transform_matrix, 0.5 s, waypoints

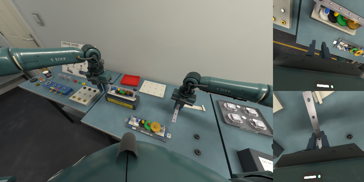R 419 -279 82, 0 0 -100, -54 -84 0, 17. L 497 154 182, 0 0 -100, -30 -95 0, 21. Base. Camera 111 -6 542, 71 -5 -70, -7 -100 0
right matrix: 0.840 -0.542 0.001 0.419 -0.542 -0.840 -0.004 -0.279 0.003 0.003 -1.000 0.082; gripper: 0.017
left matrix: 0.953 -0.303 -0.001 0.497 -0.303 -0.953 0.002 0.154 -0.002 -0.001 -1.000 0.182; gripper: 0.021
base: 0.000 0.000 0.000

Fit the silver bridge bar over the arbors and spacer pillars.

right matrix: 1.000 0.019 -0.002 0.392 0.019 -1.000 -0.002 -0.204 -0.002 0.002 -1.000 0.098; gripper: 0.000
left matrix: 0.953 -0.302 -0.001 0.496 -0.302 -0.953 0.002 0.154 -0.001 -0.001 -1.000 0.182
